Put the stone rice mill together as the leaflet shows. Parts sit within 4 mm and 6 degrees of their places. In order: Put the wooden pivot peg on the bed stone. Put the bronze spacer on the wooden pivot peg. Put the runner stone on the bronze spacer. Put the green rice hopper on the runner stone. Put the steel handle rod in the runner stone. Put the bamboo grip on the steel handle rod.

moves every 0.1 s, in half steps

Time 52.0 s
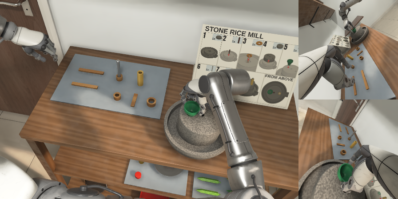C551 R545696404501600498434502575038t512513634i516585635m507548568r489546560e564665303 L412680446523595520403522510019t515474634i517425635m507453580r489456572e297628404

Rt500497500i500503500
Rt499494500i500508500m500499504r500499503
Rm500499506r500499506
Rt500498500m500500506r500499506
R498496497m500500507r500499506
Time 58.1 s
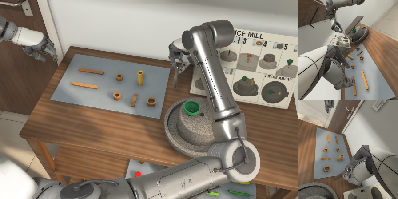C551 R534671426500600501434499575000t517539634i517563635m507548568r489547560e558658331 L412680446523595519403522510019t515474634i517425635m507453580r489456572e297628404

R594472429t503524491
R594474429t503524491
R594476429t503524490
R594482429t503524490
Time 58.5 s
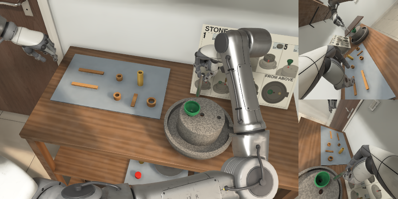C551 R554666412500600501434499575000t517539634i517563635m507548568r489547560e563653317 L412680446523595519403522510019t515474634i517425635m507453580r489456572e297628404

R594492429t503524490
R586514435t503524490
R573534444t503524490
R546540464t503524490
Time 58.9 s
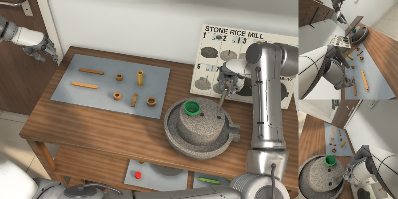C551 R571670399500600501434499575000t517539634i517563635m507548568r489547560e565652306 L413680446523595520403522510019t515474634i517425635m507453580r489456572e297628404

R518536484t503524491
R502520496t503524491
Rt503524490
R496496498t503524490
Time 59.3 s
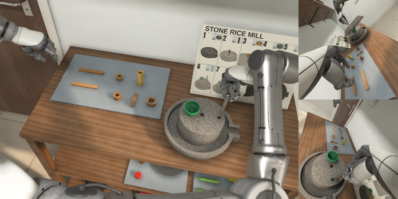C551 R572674398500600500434500575000t517539634i517563635m507548568r489547560e565654304 L413680446523595519403522510019t515474634i517425635m507453580r489456572e297628404

Rt503524490
Rt503524490
Rt503524490
Rt503524490
R496496498t503524490
Rt503524490
R496496498t503524490
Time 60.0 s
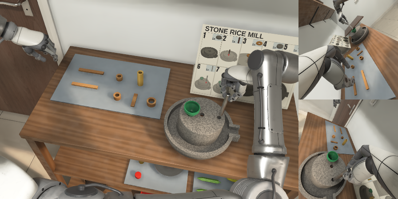C551 R572674398500600500434500575000t517539634i517563635m507548568r489547560e565654304 L413680446523595520403522510019t515474634i517425635m507453580r489456572e297628404

Rt503524490
Rt503524490
R497504500t503524490e500498503
R497518500501498502500t503524490
R496524498t503524490
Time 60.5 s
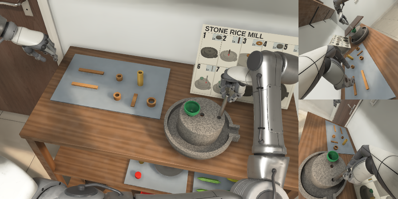C551 R572676399500600501434499575000t517539634i517563635m507548568r489547560e565654303 L413680446523595520403522510019t515474634i517425635m507453580r489456572e297628404

R498524497t503524490
R499522498t503524490
R497524500t503524490
R496528498t503524490
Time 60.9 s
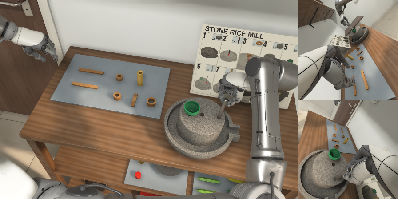C551 R572682399499600501433499575000t517539634i517563635m507548568r489547560e565657303 L413680446523595520403522510019t515474634i517425635m507453580r489456572e297628404

R498530497t503524490
R499522498t503524490
Rt503524490
Rt503524490
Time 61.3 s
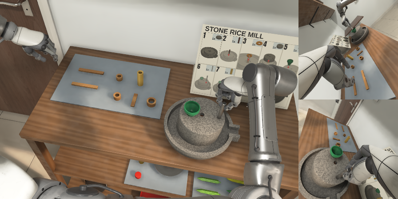C551 R572687399499600501433499575000t517539634i517563635m507548568r489547560e565659302 L413680446523595520403522510019t515474634i517425635m507453580r489456572e297628404

Rt503524490
Rt503524490
Rt503524490
Rt503524490
Rt503524490
Rt503524490
R498498497t502516494i502484494
Rt500504499i500496499
R498500497t500499500i500501500
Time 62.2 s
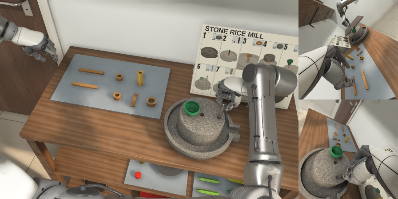C551 R572687398499600501433499575001t517539634i517564635m507548568r489547560e565659302 L413680446523595520403522510019t515474634i517425635m507453580r489456572e297628404

hold
hold
Rt500499500i500501500
Rt500497500i500503500
R497498500t499491500i500508500m500499505r500498504
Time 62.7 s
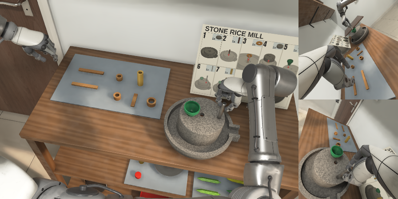C551 R572687398499600501433499575007t516535634i517567635m507548568r489547560e565659301 L413680446523595519403522510019t515474634i517425635m507453580r489456572e297628404

Rt499493500r500497507
Ri499503500m500499508r500497507
Rr500499506
R499492498m500501504r500500504
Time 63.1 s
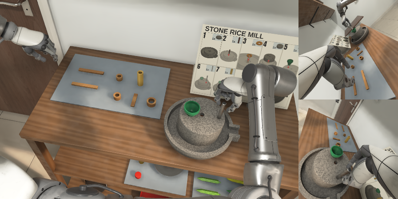C551 R572687399499600501433499575014t515529634i516572635m507547576r489544569e565659302 L413680446523595520403522510019t515474634i517425635m507453580r489456572e297628404

R499478498m500500502r500500503
R494462502m499500502
R481444511m499500502
R463440527t500498500i500502500m500500502
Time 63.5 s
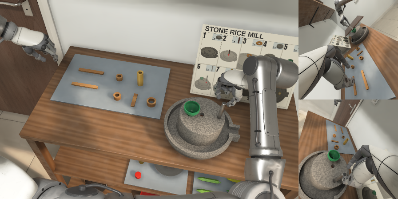C551 R569679400499600501433499575014t515529634i516572635m507547579r489544571e565656304 L413680446523595520403522510019t515474634i517425635m507453580r489456572e297628404

R438464550t499494500i500506500m500500502
R420496566
R413516574
R413522574
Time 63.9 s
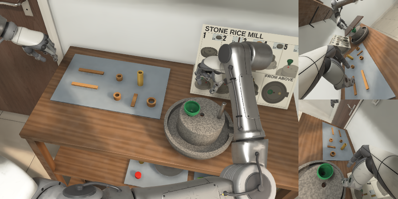C551 R554679415499600500433499575023t514524634i516578636m507547580r489544571e563658315 L413680446523595520403522510019t515474634i517425635m507453580r489456572e297628404

R411526572
R412528569
R412528569502500499500
R413528571
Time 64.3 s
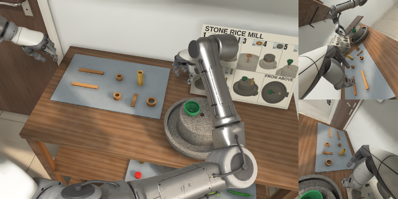C551 R536685430500600500433500575023t514523634i516578636m507547580r489544571e557664329 L412680446523595520403522510019t515474634i517425635m507453580r489456572e297628404

R416530571
R416532571
R413530571
R415532570
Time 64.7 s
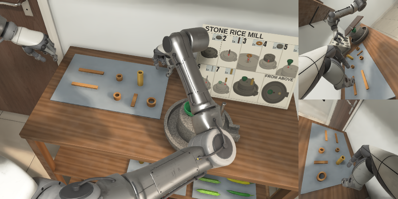C551 R518691445500600500433500575023t514523634i516578636m507547580r489544571e549668344 L412680446523595520403522510019t515474634i517425635m507453580r489456572e297628404

R416536569e448512568
R420540566
R428546560
R439548549
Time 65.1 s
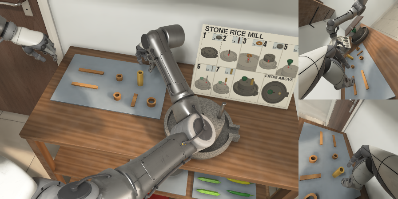C551 R502700459500600500433500575023t514523634i516578636m507547580r489544571e538671358 L412680446523595520403522510019t515474634i517425635m507453580r489456572e297628404

R461544531
R481532514
R497518502
hold
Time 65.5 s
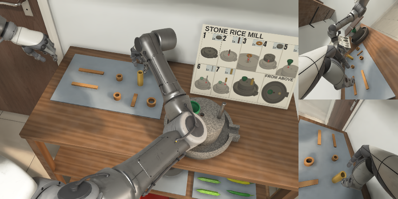C551 R498706463500600500433500575023t514523634i516578636m507547580r489544571e533674361 L412680446523595520403522510019t515474634i517425635m507453580r489456572e297628404

hold
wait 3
R502498496
R505498496
hold
